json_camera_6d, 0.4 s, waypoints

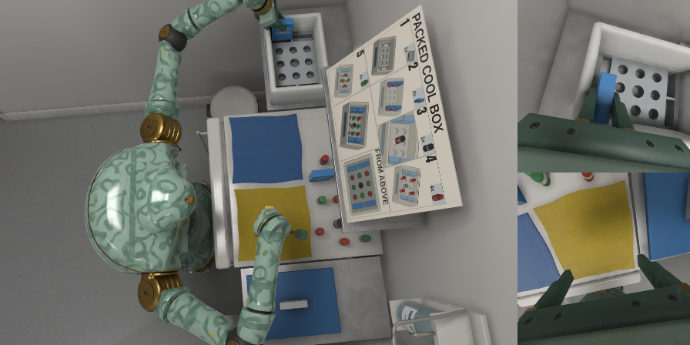R 33 179 1101, 0 21 98, 5 98 -21, 110. L 83 -521 1274, 55 14 83, 9 97 -22, 24. Base. Camera 1277, 0 -21 -98
{"right": {"position": [0.033, 0.179, 1.101], "rotation": [0.999, -0.050, 0.012, 0.051, 0.977, -0.206], "gripper": 0.110}, "left": {"position": [0.083, -0.521, 1.274], "rotation": [0.833, -0.190, -0.519, 0.086, 0.972, -0.218], "gripper": 0.024}, "base": [0.000, 0.000, 0.000]}

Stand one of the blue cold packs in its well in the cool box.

{"right": {"position": [0.033, 0.178, 1.100], "rotation": [0.999, -0.051, 0.011, 0.052, 0.977, -0.206], "gripper": 0.110}, "left": {"position": [0.081, -0.518, 1.277], "rotation": [0.837, -0.184, -0.515, 0.085, 0.974, -0.210], "gripper": 0.000}, "base": [0.000, 0.000, 0.000]}
